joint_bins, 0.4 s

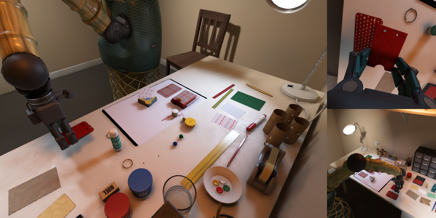R joints 169 42 -29 104 -40 -49 -105, 542 -706 72, 1 -1 -100, 100 3 1, 69. Torso joints 426. Camera 1027 -714 485, -55 53 -64, 70 72 0

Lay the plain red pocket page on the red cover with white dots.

118 109 101 151 160 165 87 148 127
